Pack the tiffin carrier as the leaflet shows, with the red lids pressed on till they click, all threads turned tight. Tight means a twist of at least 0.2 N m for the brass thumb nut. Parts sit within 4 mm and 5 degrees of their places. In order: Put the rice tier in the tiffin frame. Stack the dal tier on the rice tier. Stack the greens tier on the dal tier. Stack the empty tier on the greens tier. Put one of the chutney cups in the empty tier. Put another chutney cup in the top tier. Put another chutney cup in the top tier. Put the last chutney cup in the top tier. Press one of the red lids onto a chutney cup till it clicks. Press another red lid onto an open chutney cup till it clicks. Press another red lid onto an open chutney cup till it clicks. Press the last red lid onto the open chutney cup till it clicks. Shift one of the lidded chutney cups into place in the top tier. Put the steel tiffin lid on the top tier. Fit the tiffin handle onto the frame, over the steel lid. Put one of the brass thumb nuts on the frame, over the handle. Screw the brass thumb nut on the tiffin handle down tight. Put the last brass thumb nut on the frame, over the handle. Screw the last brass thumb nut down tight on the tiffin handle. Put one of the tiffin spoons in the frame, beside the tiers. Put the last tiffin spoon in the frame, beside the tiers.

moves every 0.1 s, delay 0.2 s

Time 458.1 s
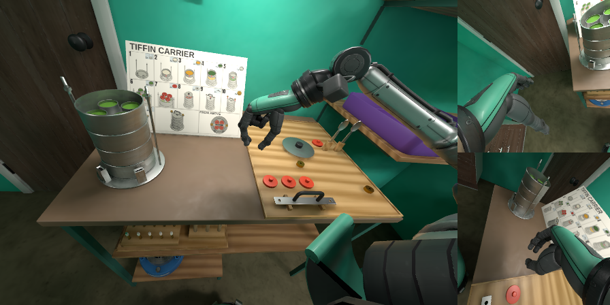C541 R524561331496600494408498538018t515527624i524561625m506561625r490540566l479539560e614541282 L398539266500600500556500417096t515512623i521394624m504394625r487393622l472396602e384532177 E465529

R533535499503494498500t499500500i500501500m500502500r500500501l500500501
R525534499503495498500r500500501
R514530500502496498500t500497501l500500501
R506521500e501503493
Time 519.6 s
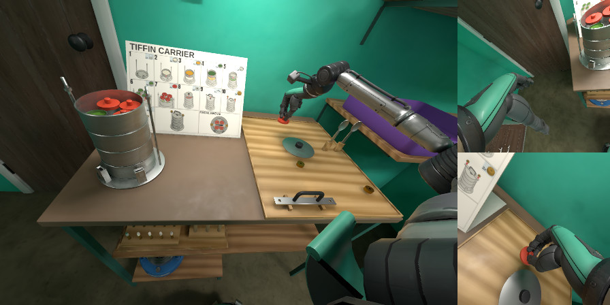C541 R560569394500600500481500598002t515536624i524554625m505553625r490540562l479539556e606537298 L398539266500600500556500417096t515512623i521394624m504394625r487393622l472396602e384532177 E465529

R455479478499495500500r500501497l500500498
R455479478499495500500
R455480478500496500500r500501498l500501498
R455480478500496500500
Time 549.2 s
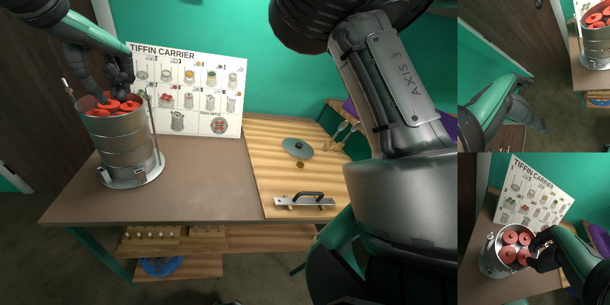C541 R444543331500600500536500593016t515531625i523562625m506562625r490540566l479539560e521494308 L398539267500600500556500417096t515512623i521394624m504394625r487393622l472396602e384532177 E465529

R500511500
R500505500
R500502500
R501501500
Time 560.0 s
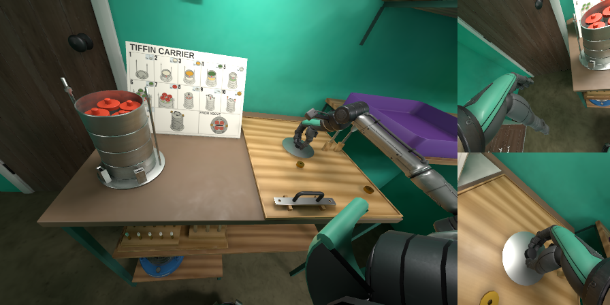C541 R583591380500600500491500600022t515529625i524566625m507566626r490541566l479540560e614556277 L398539267500600500556500417096t515512623i521394624m504394625r487393622l472396602e384532177 E465529

R492476498r500500497l501501498e498500505
R481469495i499495498l501501498e499495507
R471465492t500512496i499494498m500493497r500500497l501501498e499491510
R463466489t501514496i499493498m500492497l500500498e497491514
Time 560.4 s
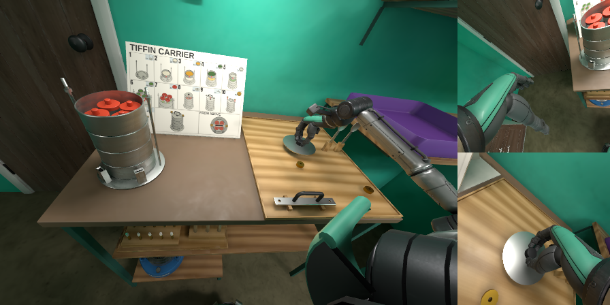C541 R582586380500600500491500600021t515530625i524566626m506566626r490540562l479540556e613556278 L398539267500600500556500417096t515512623i521394624m504394625r487393622l472396602e384532177 E465529

R458467488t501515495r500501497l500500498
R456470487l500500498
R455472487r500501497l500501498
R454472487
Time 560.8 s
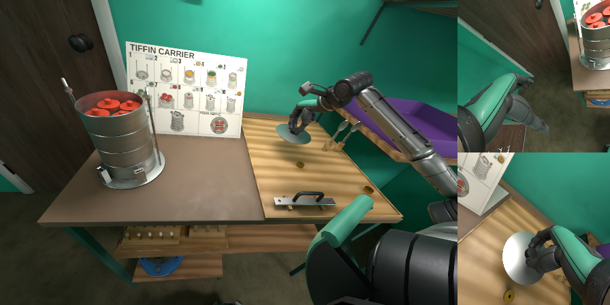C541 R564570375500600500491500600020t515530624i524566625m506565625r490541559l479541553e612550285 L398539267500600500556500417096t515512623i521394624m504394625r487393622l472396602e384532177 E465529

R454473486
R454474486t500514496r499501499l500501499
R453476486499500500500
R453476486
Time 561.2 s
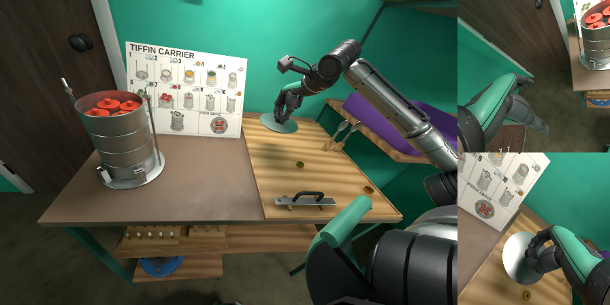C541 R545558369500600500491500600020t515530624i524566625m506565625r490541557l478541552e608540295 L398539267500600500556500417096t515512623i521394624m504394625r487393622l472396602e384532177 E465529

R452477486
R452477486e475467522
R452478486e472464520
R452477487e469465518
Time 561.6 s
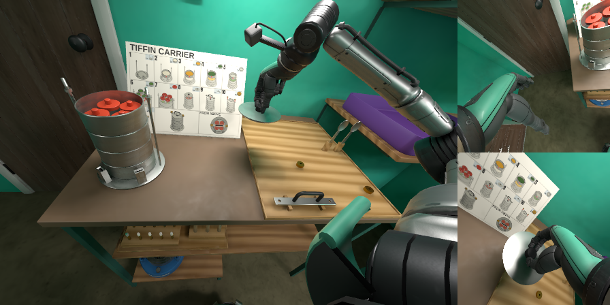C541 R524548363500600500491500600020t515530624i524566625m506565625r489542556l478542551e598526306 L398539267500600500556500417096t515512623i521394624m504394625r487393622l472396602e384532177 E465529

R452479486e466467516
R452480486e464468513
R451479486
R451480486
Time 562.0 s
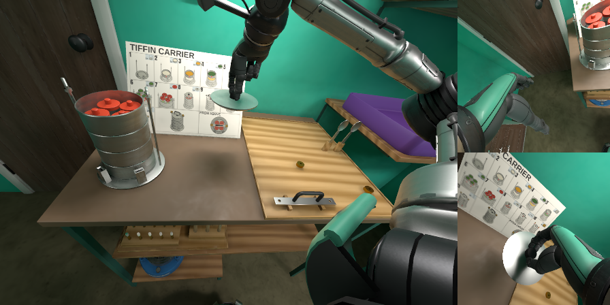C541 R505540358500600500492500600020t515530624i524566625m506565625r489542556l478542551e587515312 L398539267500600500556500417096t515512623i521394624m504394625r487393622l472396602e384532177 E465529

R451482486
R451482486e456476502
R450483486e454477499
R450483485e452481497
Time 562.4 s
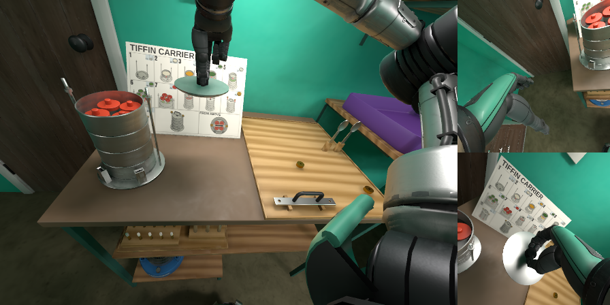C541 R484531352500600500491500600020t515530624i524566625m506565625r489542556l478542551e569503316 L398539267500600500556500417096t515512623i521394624m504394625r487393622l472396602e384532177 E465529

R450485485e451485495
R450488485e450488492
R449490485e452492490
R450495486e452495488
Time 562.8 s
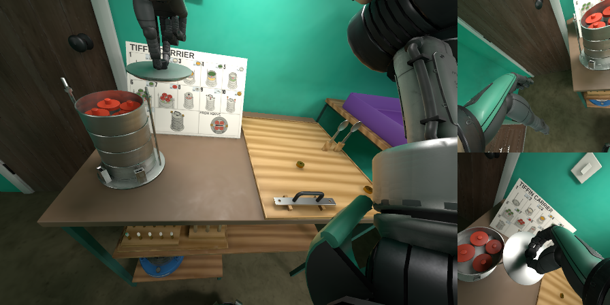C541 R462524345500600500491500600020t515530624i524566625m506565625r489542556l478542551e548494314 L398539267500600500556500417096t515512623i521394624m504394625r487393622l472396602e384532177 E465529

R460504488
R474513492
R488515497
R497509500
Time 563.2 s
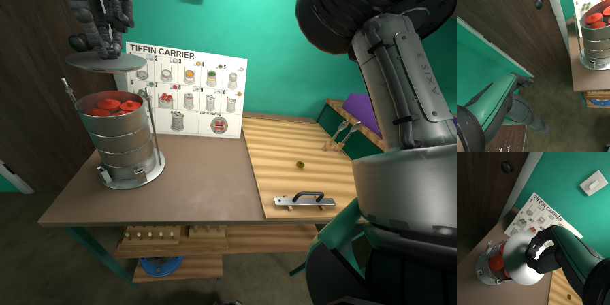C540 R442523339500600500491500600020t515530624i524566625m506565625r489542556l478542551e528492310 L398539267500600500556500417096t515512623i521394624m504394625r487393622l472396602e384532177 E465529

R500504500
hold
hold
hold
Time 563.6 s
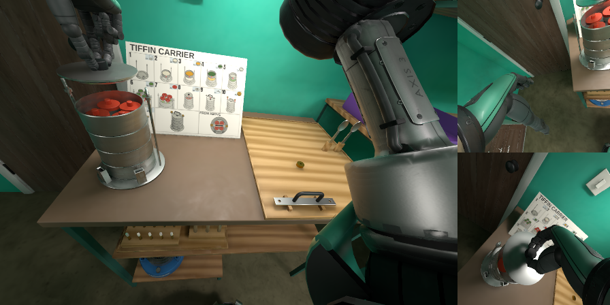C541 R438528339500600500491500600020t515530624i524566625m506565625r489542556l478542551e525494310 L398539267500600500556500417096t515512623i521394624m504394625r487393622l472396602e384532177 E465529

hold
R502508497
R502517495
R502523497
R501523499e503505504
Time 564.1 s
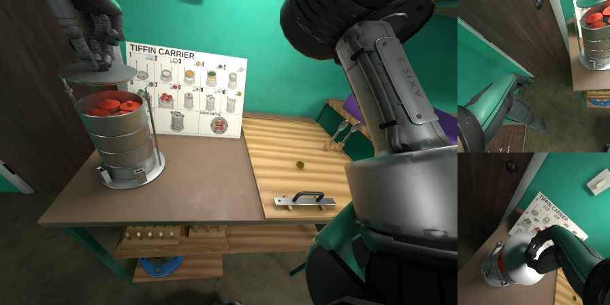C541 R438529338500600500491500600020t515530624i524566625m506565625r489542556l478542551e526494311 L398539267500600500556500417096t515512623i521394624m504394625r487393622l472396602e384532177 E465529

R501520500
R500515500
R500510500
R500506499
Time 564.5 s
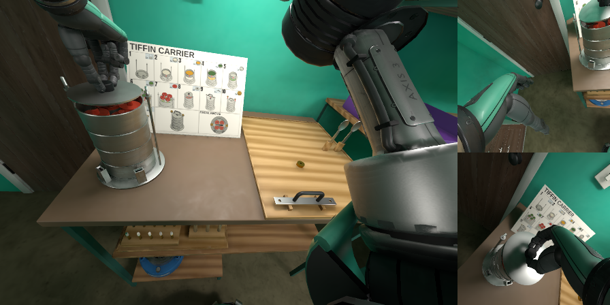C541 R439538337500600500491500600020t515530624i524566625m506565625r489542556l478542551e527496312 L398539266500600500556500417096t515512623i521394624m504394625r487393622l472396602e384532177 E465529

R501504499
R501504500
R500503500
hold
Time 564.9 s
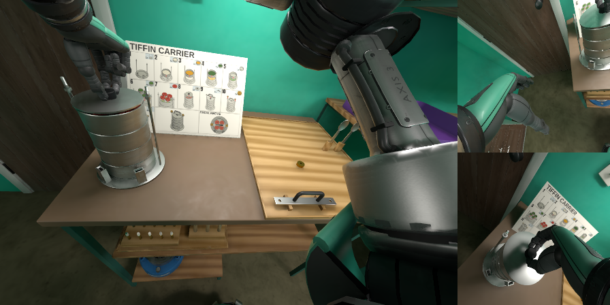C541 R439542337500600500491500600020t515530624i524566625m506565625r489542556l478542551e527498313 L398539266500600500556500417096t515512623i521394624m504394625r487393622l472396602e384532177 E465529

hold
Rt500510497i499494498m500494498r500501500
Rt500503499i500498499m500498499
Rt500499500i500501500m500501500r500499500
Rt500499500i500502500r500499500
R500501499t500498500i500502500m500502500
Rt500498500i500502500m500502500
Rt500495500i500504500m500504500
Rt500495500i500503500m500504500
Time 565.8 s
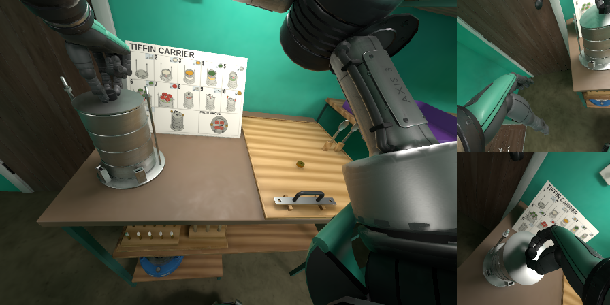C541 R439543337500600500491500600024t514529624i524568625m506568625r490542556l478542551e527498314 L398539266500600500556500417096t515512623i521394624m504394625r487393622l472396602e384532177 E465529

Rt500496500i500501500m500502500r500500501l500500501
Ri500499500r500499502
R500497501m500499500
R500487501r500498503l501497503
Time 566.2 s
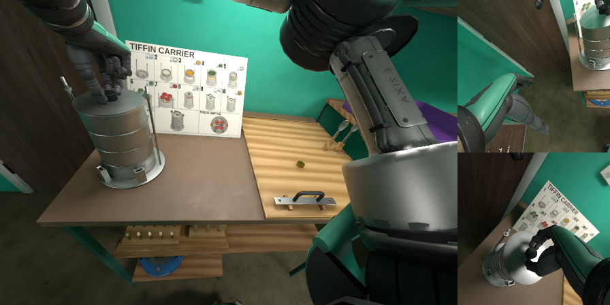C541 R439543337500600500491500600032t514524624i524571625m506571625r490542556l478542551e527498314 L398539266500600500556500417096t515512623i521394624m504394625r487393622l472396602e384532177 E465529

R502476499t501500500r500499505l500498503
R512466497r500500505l501498506e510486494
R524461496r500500503
R533462494r500500502l501499504
